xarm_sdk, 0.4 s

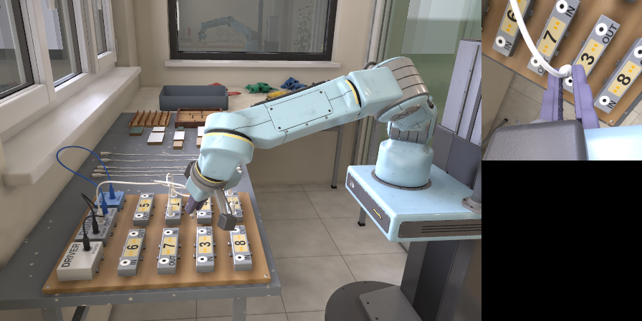R 664 307 139, 33 -40 -85, -77 -64 0, 10. Camera 642 968 500, -10 -92 -37, -99 10 2
arm.set_servo_cartesian([663.6, 306.9, 138.9, 180.0, -31.6, -50.4])
arm.set_gripper_position(122)

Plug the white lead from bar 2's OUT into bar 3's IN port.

arm.set_servo_cartesian([647.2, 338.1, 88.1, 180.5, -35.5, -60.3])
arm.set_gripper_position(2)
